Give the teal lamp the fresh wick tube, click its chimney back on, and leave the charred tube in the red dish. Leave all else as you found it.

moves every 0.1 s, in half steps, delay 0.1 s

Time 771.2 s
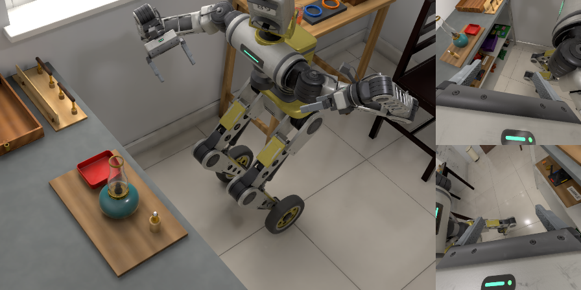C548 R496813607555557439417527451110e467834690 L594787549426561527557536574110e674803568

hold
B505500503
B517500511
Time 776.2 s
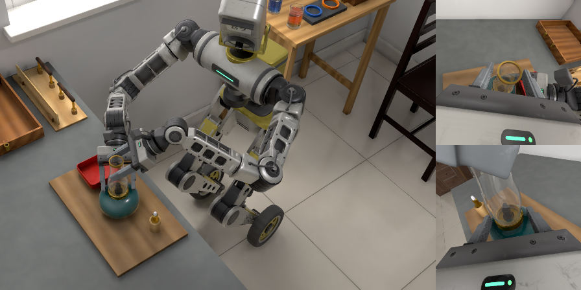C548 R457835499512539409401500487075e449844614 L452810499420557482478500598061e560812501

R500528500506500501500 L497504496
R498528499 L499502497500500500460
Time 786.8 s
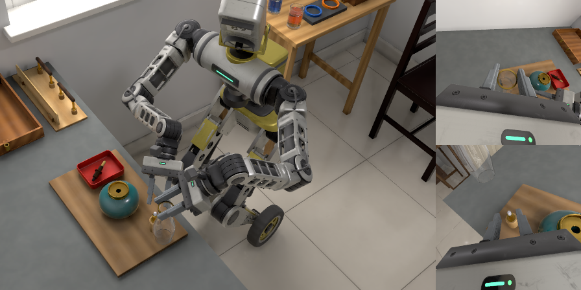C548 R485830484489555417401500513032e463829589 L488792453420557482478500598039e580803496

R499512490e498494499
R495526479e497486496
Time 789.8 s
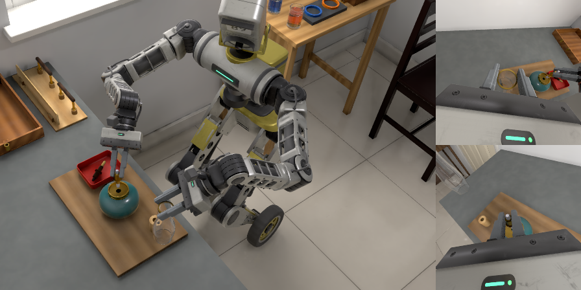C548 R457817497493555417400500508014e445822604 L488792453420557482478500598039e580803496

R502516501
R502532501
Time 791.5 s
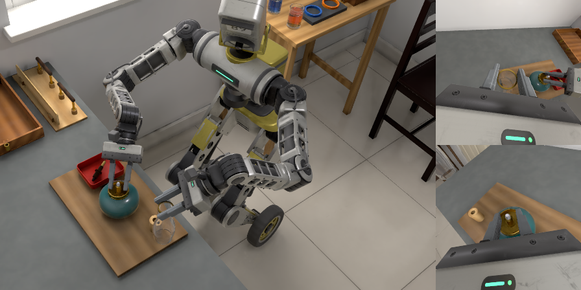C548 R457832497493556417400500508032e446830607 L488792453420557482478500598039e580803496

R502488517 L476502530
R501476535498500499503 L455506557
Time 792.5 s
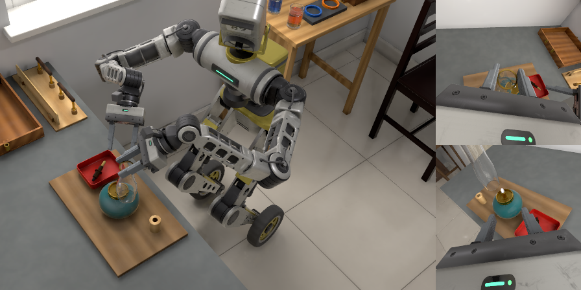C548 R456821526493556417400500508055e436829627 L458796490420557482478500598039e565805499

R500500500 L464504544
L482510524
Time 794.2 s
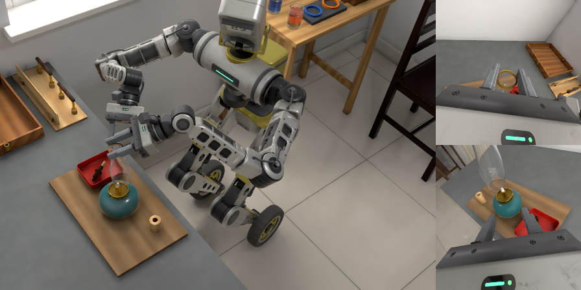C548 R456821526493556417400500508055e436829627 L452790498411541483479494597039e561807500

hold
hold
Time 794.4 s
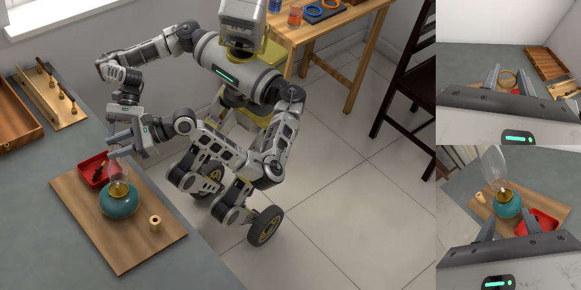C548 R456821526493556417400500508055e436829627 L452789498409538483479492597039e562809500

hold
L498520499
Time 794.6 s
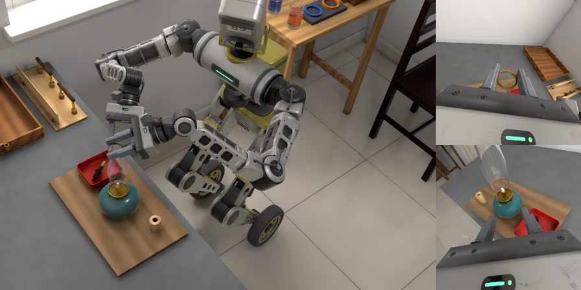C548 R456821526493556417400500508055e436829627 L452789498409538483479492597039e562809500

L498540499
L499546497
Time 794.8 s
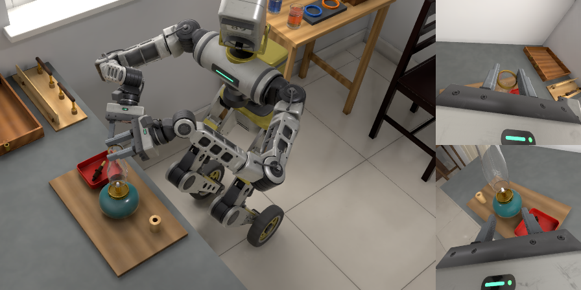C548 R456821526493556417400500508055e436829627 L452792498409538483479492597039e562810500

L500538500
L500530500
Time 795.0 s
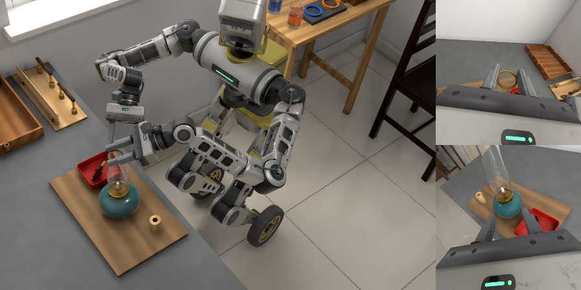C548 R456821526493556417400500508055e436829627 L452797498409538483479492597039e563813500

L500522500
L500520500
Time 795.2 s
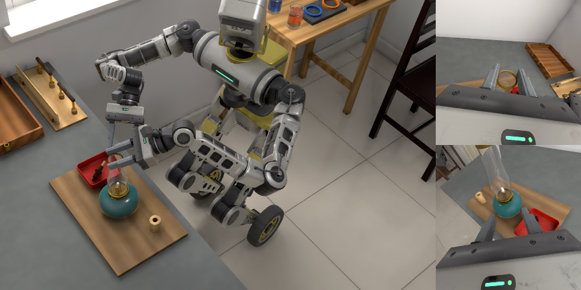C548 R456821526493556417400500508055e436829627 L451800498409538483479492597039e564815500

L500522500
L500524500
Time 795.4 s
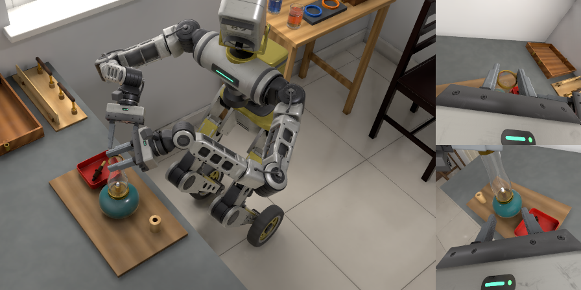C548 R456821526493556417400500508055e436829627 L451802498409537483479492597039e564816500

L500532500
L498534499
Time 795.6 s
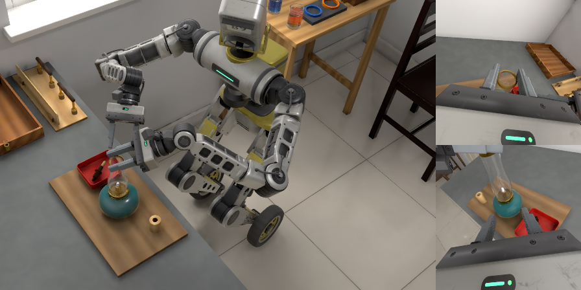C548 R457821526493556417400500508055e436829627 L452802498408536483479493598039e565817500

R498502499 L497532496
hold
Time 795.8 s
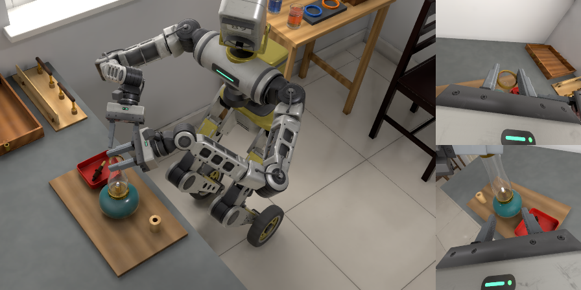C548 R457821526493556417400500508055e436829627 L452802498408535483479493598039e565818500

hold
L499522497
L498510499
L500504500
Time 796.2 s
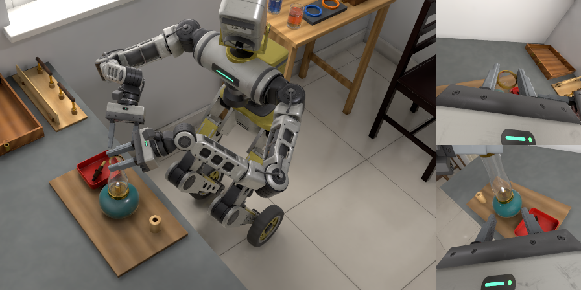C548 R457821526493556417400500508055e436829627 L452802498408535483479493598039e565818500

L500496500
hold
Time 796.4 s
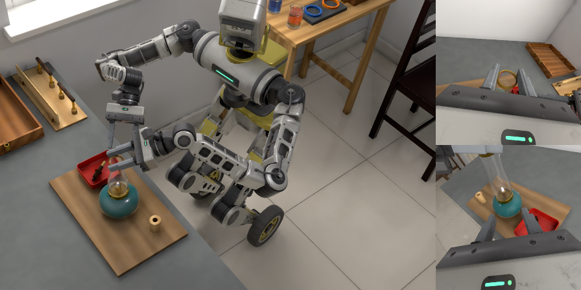C548 R456821526493556417400500508055e436829627 L452802498409537483479493598039e565817500

hold
L502494501502500501534
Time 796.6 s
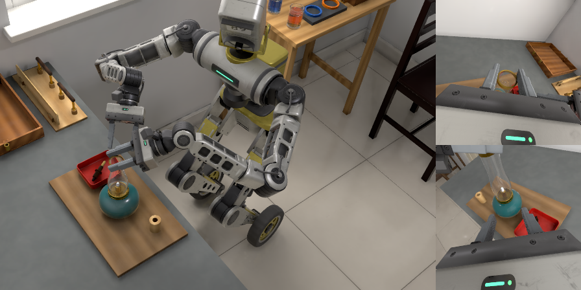C548 R456821526493556417400500508055e436829627 L452802498409538483479493598039e565816500

hold
L500500500
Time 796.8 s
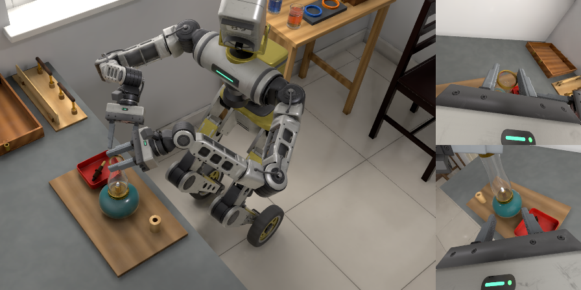C548 R456821526493556417400500508055e436829627 L452802498409537483479493598053e565816500

hold
L508500502
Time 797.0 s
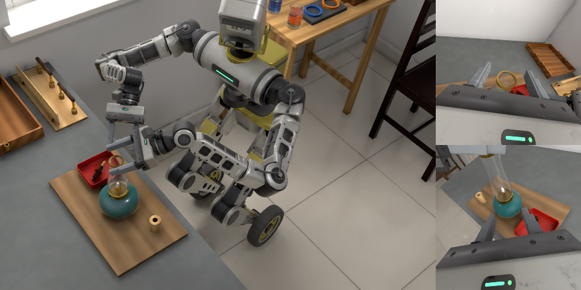C548 R456821526493556417400500508055e436829627 L452801498409537483479493597073e565816500

L525494505
L548486508500500500505
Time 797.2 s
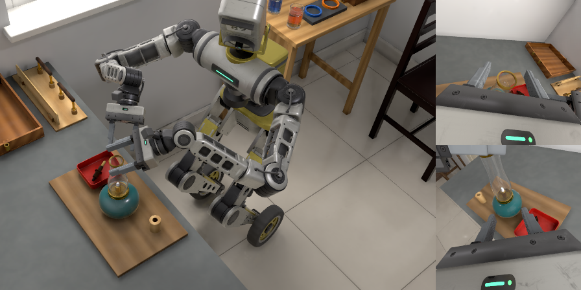C548 R456821526493556417400500508055e436829627 L452801498409537483479492598073e565816500

L568476513
L584466514500500500511
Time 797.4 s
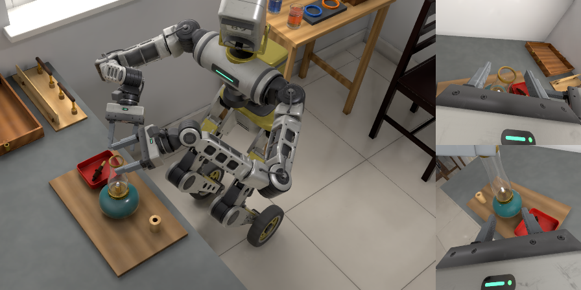C548 R456821526493556417400500508055e436829627 L457800499409537483479492597074e569816499

L593462517
L585464515500500500503
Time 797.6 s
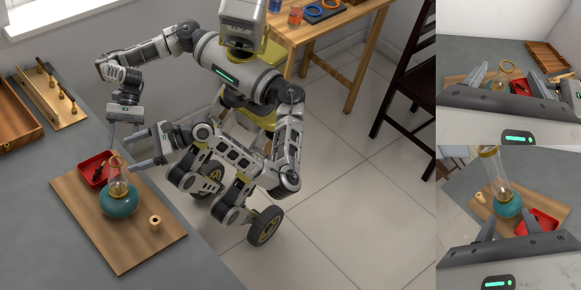C548 R456821526493556417400500508055e436829627 L467796501409537483479492597085e576815497

L564472513
L537484507
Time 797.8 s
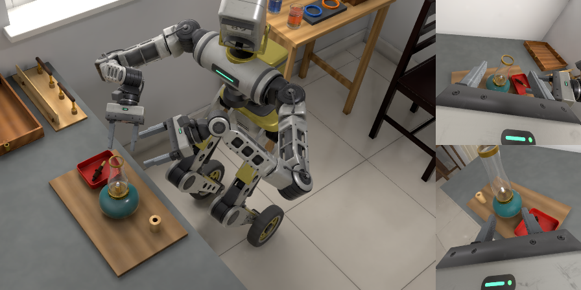C548 R456821526493556417400500508055e436829627 L476792503409537483479493597088e584814497

L515494502
hold
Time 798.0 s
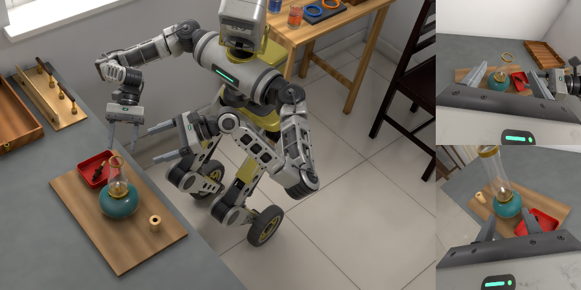C548 R456821526493556417400500508055e436829627 L481790504409537483479492597088e587813497

hold
hold
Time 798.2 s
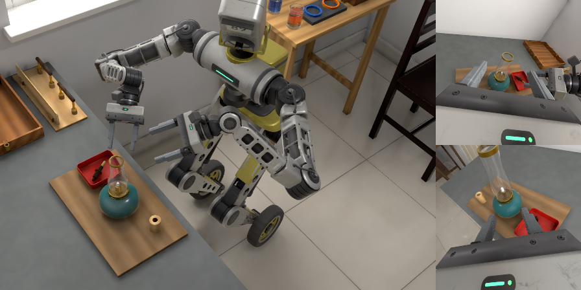C548 R456821526493556417400500508055e436829627 L481790504409537483479492597088e588813497

hold
hold
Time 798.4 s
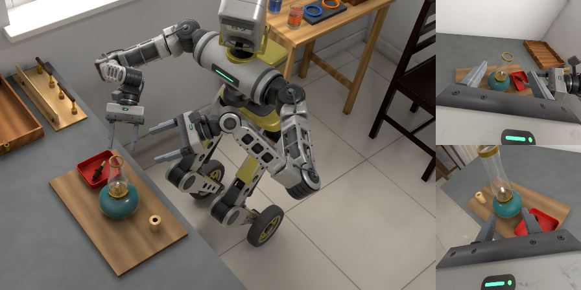C548 R456821526493556417400500508055e436829627 L481790504409537483479492597088e588813497

hold
hold
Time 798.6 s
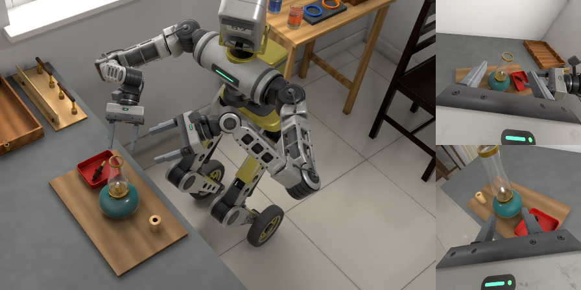C548 R456821526493556417400500508055e436829627 L481790504409537483479492597088e587813497

hold
hold
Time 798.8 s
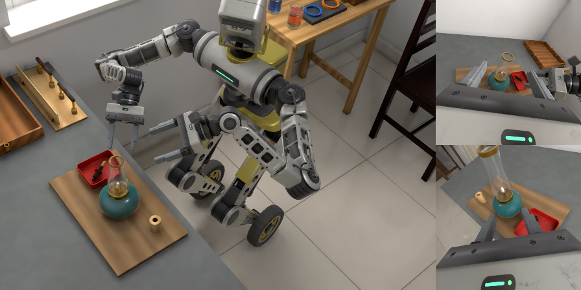C548 R456821526493556417400500508055e436829627 L481790504409537483479492597088e587813497

done
